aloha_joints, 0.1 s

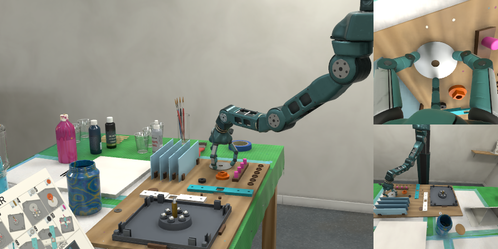R joints 27 45 47 -13 -54 -160, 604 -290 35, 0 0 -100, -73 68 0, 78, tips 0 -46 152, 41 24 152, -41 24 153. Torso joints 632. Base. Camera 5 1700 753, 34 -90 -25, -94 -35 -3
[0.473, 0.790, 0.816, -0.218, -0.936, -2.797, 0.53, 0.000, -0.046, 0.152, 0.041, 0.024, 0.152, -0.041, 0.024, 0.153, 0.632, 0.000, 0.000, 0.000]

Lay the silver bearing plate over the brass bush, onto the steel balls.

[0.466, 0.775, 0.889, -0.216, -0.992, -2.803, 0.43, 0.000, -0.025, 0.147, 0.011, 0.006, 0.142, -0.011, 0.006, 0.142, 0.632, 0.000, 0.000, 0.000]
